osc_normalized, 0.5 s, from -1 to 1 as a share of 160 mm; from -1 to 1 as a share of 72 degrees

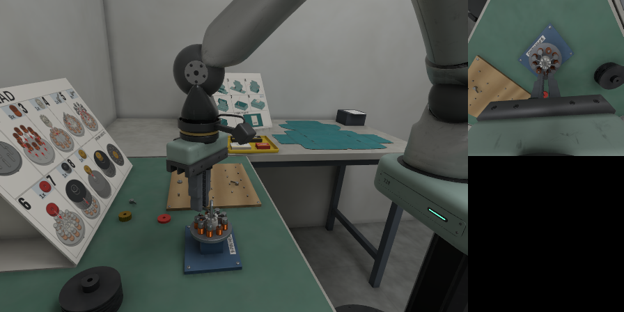R 583 63 889, 0 0 -100, 61 79 0, 9. Base. Camera 588 476 1133, -14 -93 -35, -99 14 4

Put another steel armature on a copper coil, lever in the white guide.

[-0.004, 0.001, -0.020, 0.000, 0.000, -0.007, 0.89, 0.000, 0.000, 0.000]
